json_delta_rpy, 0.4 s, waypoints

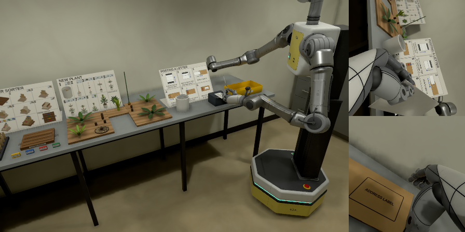R 743 -518 803, 10 7 -99, 63 -78 1, 104, tips 8 -20 127, 25 122 129, 7 123 130, -11 124 125. L 511 72 943, 18 -97 13, -94 -13 32, 0, tips 18 -45 133, 25 -59 134, 7 -58 134, -11 -70 130. Base. Camera 580 1543 1530, 18 -86 -47, -98 -18 -5

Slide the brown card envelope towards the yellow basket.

{"right": {"position": {"x": 8.5, "y": 5.0, "z": -27.3}, "thumb": {"thumb_x": -0.4, "thumb_y": -0.2, "thumb_z": 0.3}, "index": {"index_x": 0.0, "index_y": 0.1, "index_z": 0.0}, "middle": {"middle_x": 0.0, "middle_y": -0.7, "middle_z": -0.3}, "ring": {"ring_x": -0.1, "ring_y": 0.3, "ring_z": 0.1}}, "left": {"position": {"x": 0.2, "y": 0.1, "z": -0.1}, "thumb": {"thumb_x": 3.1, "thumb_y": -14.6, "thumb_z": -5.6}, "index": {"index_x": -2.2, "index_y": 10.3, "index_z": -4.3}, "middle": {"middle_x": -0.5, "middle_y": 7.2, "middle_z": -3.8}, "ring": {"ring_x": -0.6, "ring_y": -0.5, "ring_z": -0.4}}, "base": {"forward": -0.2, "left": -0.1, "turn_left": 0.0}}
